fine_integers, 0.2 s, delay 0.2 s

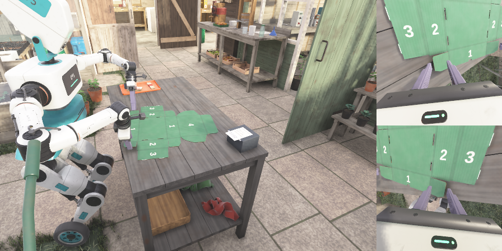R 403 -189 45, -1 42 -91, 3 -91 -42, 50. L 392 175 45, 1 -42 -91, 3 -91 42, 50. Base. Camera 581 -1070 689, 11 84 -54, 99 -13 1
40283,-18916,4536,-27124,-425,107,5018,39245,17541,4484,27112,374,45,5012,0,0,0

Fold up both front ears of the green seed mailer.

40215,-16972,4034,-25821,-407,152,4995,39354,15603,4044,25897,342,65,5006,9,26,6
